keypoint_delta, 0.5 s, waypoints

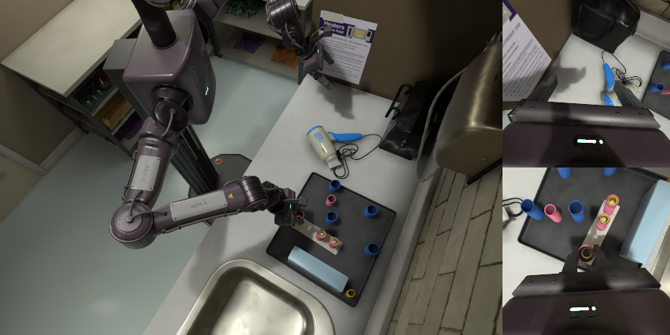R 52 908 265, 50 87 -4, -9 0 -100, 28. L 189 756 736, 64 77 -9, -15 0 -99, 110. Base. Camera 1907, -11 89 45, 99 12 0

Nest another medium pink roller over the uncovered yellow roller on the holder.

R501505502499501495500501504 L500500500
